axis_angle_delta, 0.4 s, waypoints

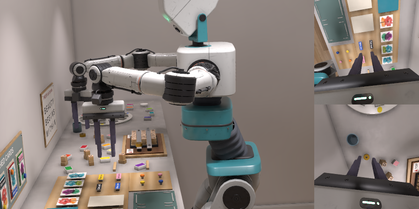R 604 -212 870, 0 0 -100, -98 19 0, 42. L 359 380 942, 0 0 -100, 99 15 0, 31. Base. Camera 24 1797 1422, 11 -97 -22, -99 -11 -4

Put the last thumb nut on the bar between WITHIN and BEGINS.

right position: 0.0 0.1 -3.5; rotation: -0.04 -0.11 0.99 0.2
base: 0.0 0.0 0.0
